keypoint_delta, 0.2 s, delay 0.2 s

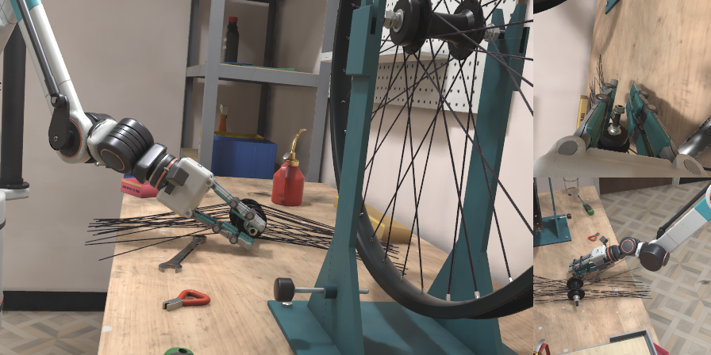R -8 237 933, 87 48 -8, -48 87 -6, 23. Camera 275, 1 15 99, 100 -10 0

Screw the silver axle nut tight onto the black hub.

R494515499499491499525456503
